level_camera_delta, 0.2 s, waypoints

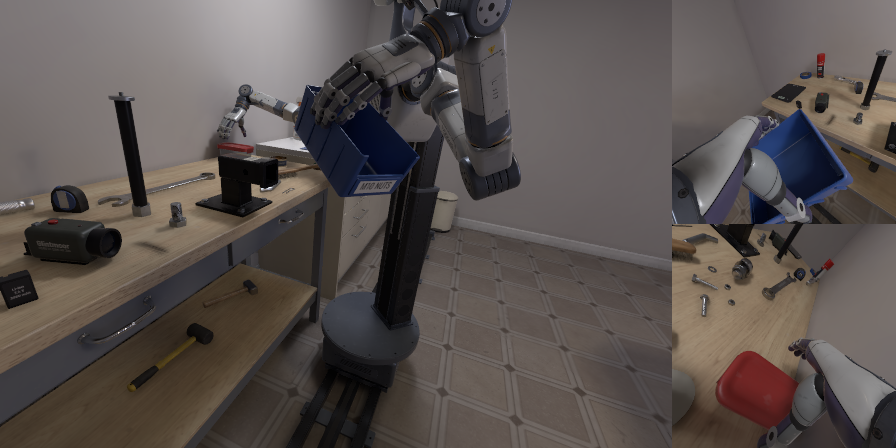R -466 242 1543, -6 100 -1, -37 -3 -93, 96, tips 15 -24 115, 21 119 116, 4 119 118, -12 120 114, -28 116 94. L 28 37 526, -31 90 32, 82 8 57, 96, tips 16 20 120, 21 -112 120, 4 -110 124, -12 -110 121, -28 -101 104. Base. Camera 1229, 3 39 92, 100 -8 0

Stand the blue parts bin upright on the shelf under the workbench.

R509478500487504507500t500500500i500500500m500500500r500500500l500500500 L528551504493501497500t495478504i499524506m501517501r501515504l501499499 B500500500
